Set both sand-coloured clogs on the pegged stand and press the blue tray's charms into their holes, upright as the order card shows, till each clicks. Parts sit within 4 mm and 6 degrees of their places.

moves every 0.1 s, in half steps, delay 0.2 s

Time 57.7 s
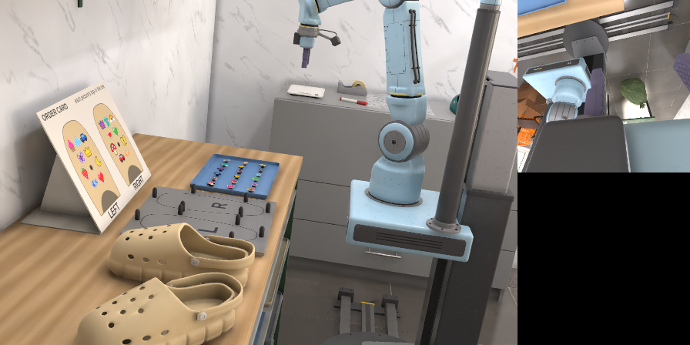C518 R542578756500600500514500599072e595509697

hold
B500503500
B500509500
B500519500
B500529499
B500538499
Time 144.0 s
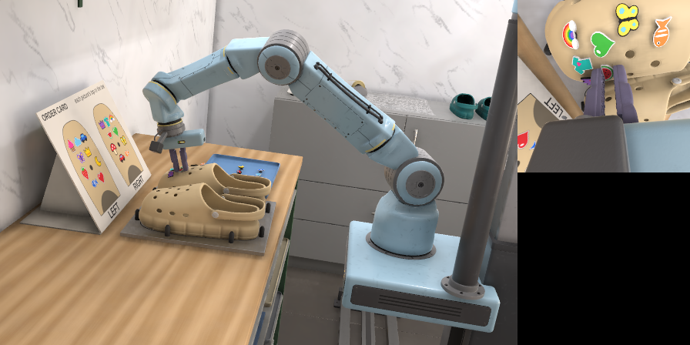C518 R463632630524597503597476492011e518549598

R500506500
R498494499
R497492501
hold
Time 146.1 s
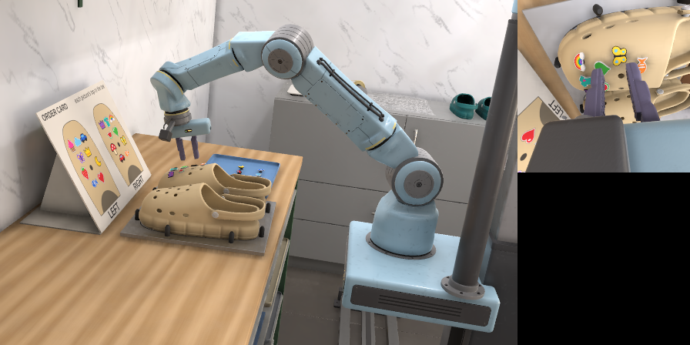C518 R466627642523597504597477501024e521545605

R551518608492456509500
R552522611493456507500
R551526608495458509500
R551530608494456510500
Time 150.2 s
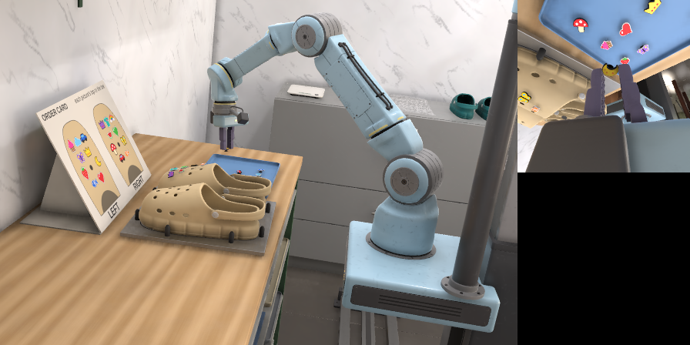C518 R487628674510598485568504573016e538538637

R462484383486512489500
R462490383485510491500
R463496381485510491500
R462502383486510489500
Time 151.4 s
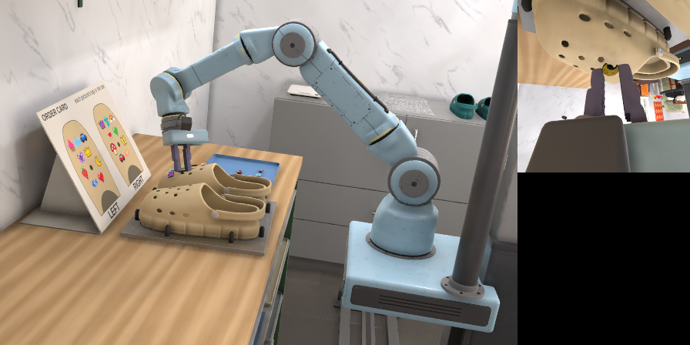C518 R465624607522588458582507557016e525542612

hold
hold
hold
R502510492501500498500
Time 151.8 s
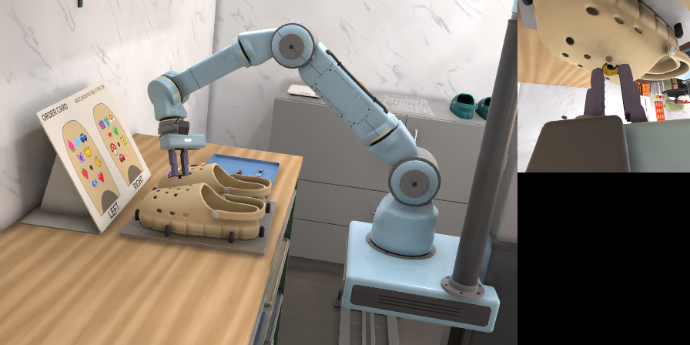C518 R464626603521588457582508556016e525543611

R506522487502500497500
R507524485
R506520490
R506518490
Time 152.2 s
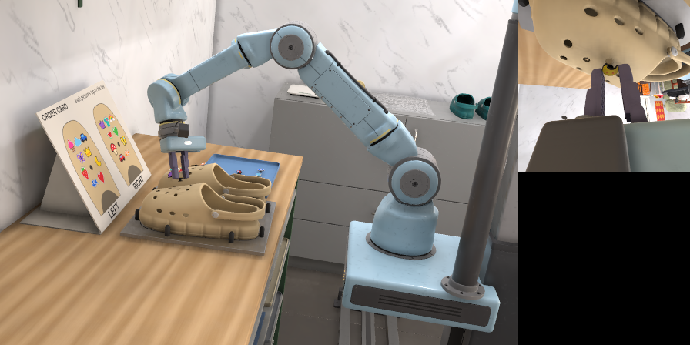C518 R465628602523588457582506556016e524543610

R505518491
R504516493
R504514493499500497500
R501502498
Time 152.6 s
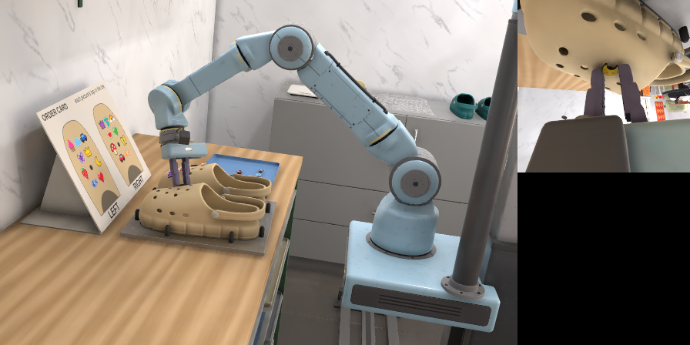C518 R466630600522588458582506556016e523543609

R498492503
R498490503
R498492503
hold
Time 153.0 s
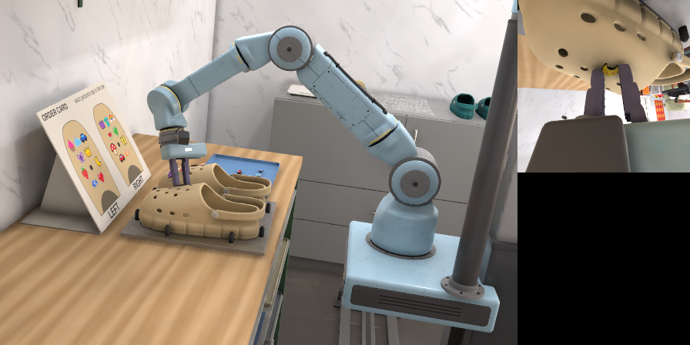C518 R466630600523587458582505556016e523544609

hold
R500502500500502500500
R501504498
R501504498500502500500
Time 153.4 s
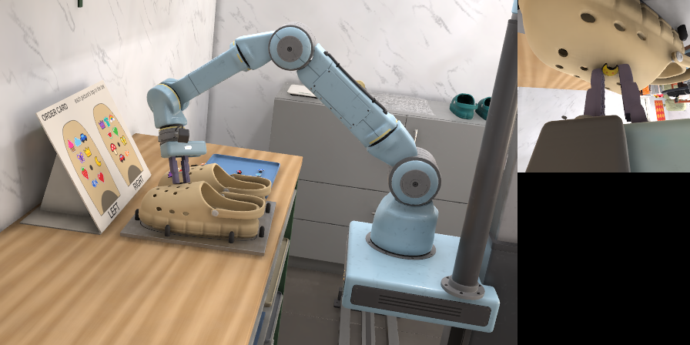C518 R466629601523588458582506556016e523544610

R500502500500502500510
R500500500500500500505
hold
hold
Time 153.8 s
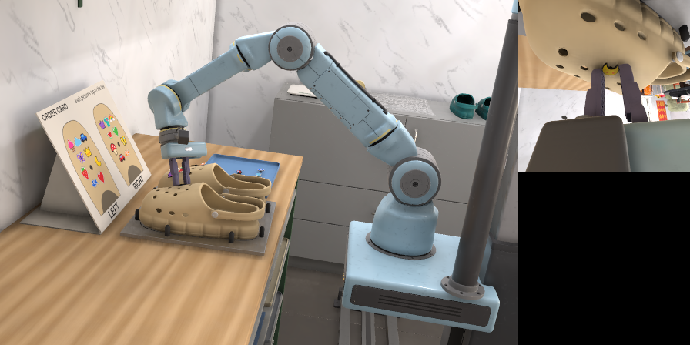C518 R466630601522588457583506555020e523543609

R499498502
R494488506
R492474514500500500507
R498464534499496502500
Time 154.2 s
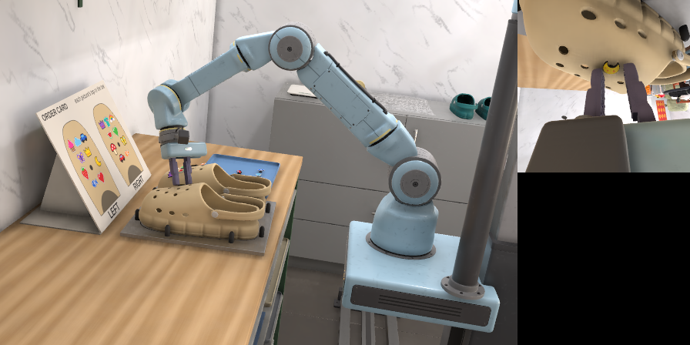C518 R466630601523588457583505555021e523544610

R508460556501488505500
R526468584505472510500
R542480601508456517500
R550490610509448520500
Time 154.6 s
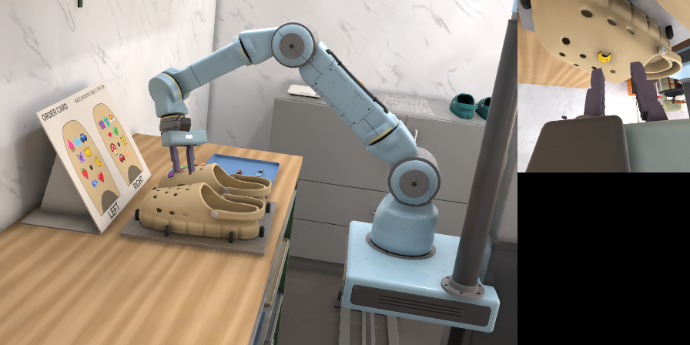C518 R465623608523588459581507559028e526542613

R552500611511446521500
R551512608511446521500
R549522607511444521500
R549534607511444521500
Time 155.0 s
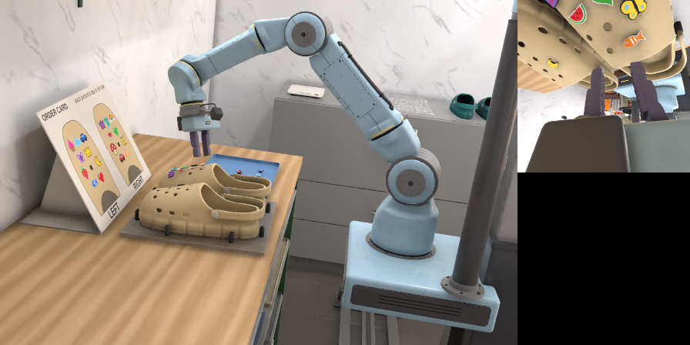C518 R474620628522593471557512581028e534536621

R547542604511444521500
R546550601511444521500
R544558597511446521500
R542564589511452521500
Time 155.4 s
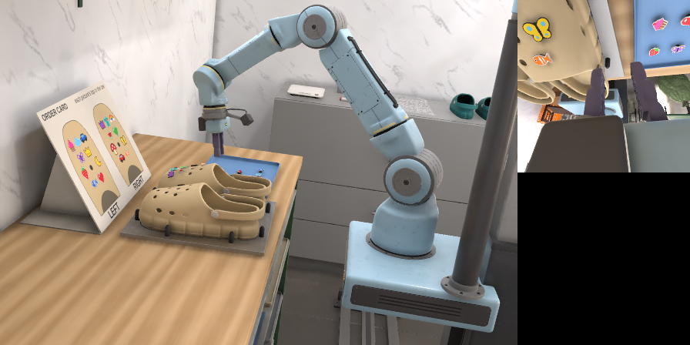C518 R486627654515598488512510599028e541533630

R537568581510456518500
R526560558505472510500
R513550532501488505500
R506530513
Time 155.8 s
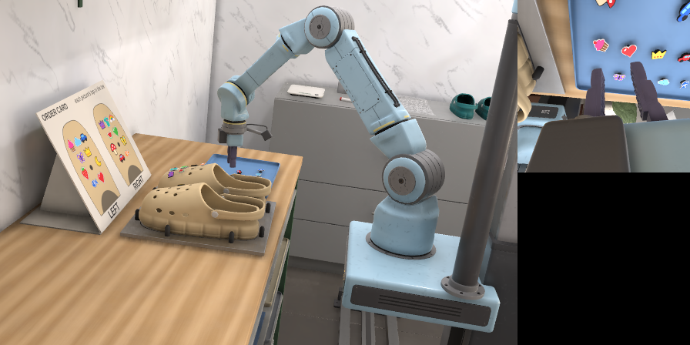C518 R496641673503600499474502597028e546535642

R502510504502500501500
hold
hold
R503514499
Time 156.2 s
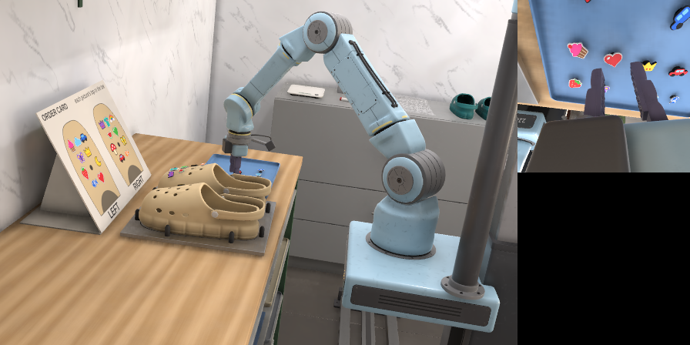C518 R497648678500600500468500595028e546538647

R504528498
R501530498
R500522500
R499512502
